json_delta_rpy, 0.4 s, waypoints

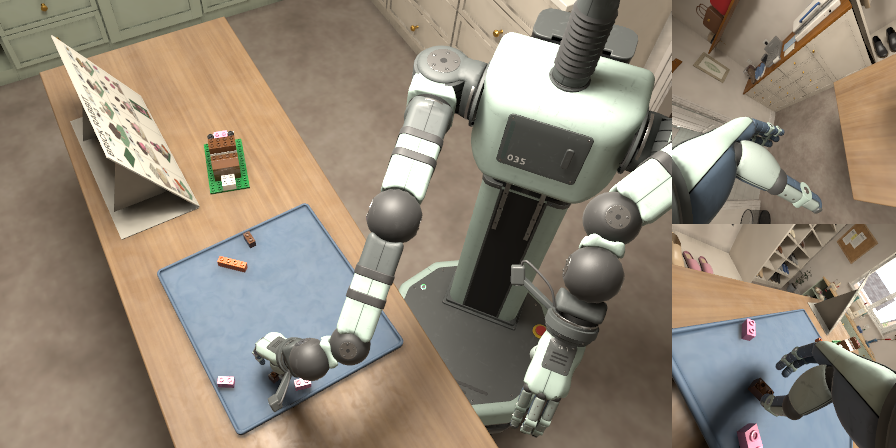R 566 -334 55, -1 -1 -100, -35 -94 1, 35, tips 12 16 104, 20 64 105, 5 63 105, -9 34 56. L 571 92 390, 0 0 -100, -100 0 0, 81, tips 13 10 103, 18 -89 104, 3 -89 105, -11 -90 102. Base. Camera 996 -12 1280, -53 -23 -82, -41 91 0

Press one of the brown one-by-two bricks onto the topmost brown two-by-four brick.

{"right": {"position": {"x": -2.4, "y": 5.3, "z": -27.4}, "grip": 0.28, "thumb": {"thumb_x": 0.1, "thumb_y": 5.8, "thumb_z": 0.0}, "index": {"index_x": 0.0, "index_y": -9.8, "index_z": 0.0}, "middle": {"middle_x": 0.0, "middle_y": -7.7, "middle_z": 0.0}, "ring": {"ring_x": 0.0, "ring_y": 0.0, "ring_z": 0.3}}, "left": {"position": {"x": -0.1, "y": -0.1, "z": 0.0}}, "base": {"forward": 0.0, "left": -0.1, "turn_left": 0.0}}
